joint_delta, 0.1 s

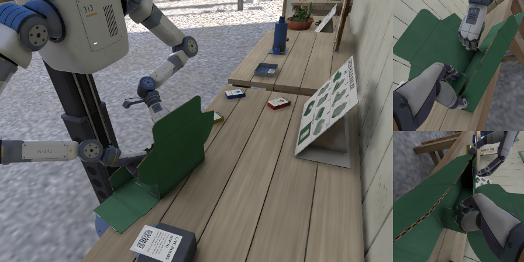R joints -19 53 -37 118 -10 -17 -17, 355 -197 57, 68 -12 -72, 19 98 1, 0, tips 21 48 120, 23 60 126, 5 55 124, -12 51 121, -28 55 109. L joints 29 37 -101 122 -34 -62 67, 304 1 82, 35 -8 -93, -66 68 -31, 65, tips 15 -9 125, 20 -90 126, 4 -88 125, -12 -86 122, -28 -87 110. Torso joints 828. Base. Camera 793 -682 688, -38 72 -58, 91 41 -7

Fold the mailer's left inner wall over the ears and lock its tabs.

R503500497499501500499500t499525485i496477490m500493496r500501500 L502501498498505501495492t500495500i501505500m500504500r500501500l500500500 B500500500
